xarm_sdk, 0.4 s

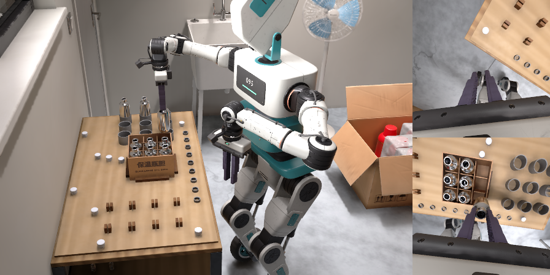R 402 -270 269, -1 0 -100, -34 -94 0, 27. L 363 239 206, 0 0 -100, 36 -93 0, 20. Base. Camera 1030 1347 1145, -39 -76 -51, -89 46 0
right.set_servo_cartesian([402.1, -269.7, 268.5, 179.8, 0.5, -19.8])
right.set_gripper_position(179)
left.set_servo_cartesian([363.3, 239.1, 206.2, 180.0, 0.0, 20.9])
left.set_gripper_position(131)
base.move(0.0, 0.0, 0.0)

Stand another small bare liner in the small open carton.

right.set_servo_cartesian([406.9, -259.8, 267.4, 180.1, 0.4, -19.8])
right.set_gripper_position(153)
left.set_servo_cartesian([363.0, 239.0, 206.2, 179.9, 0.0, 20.9])
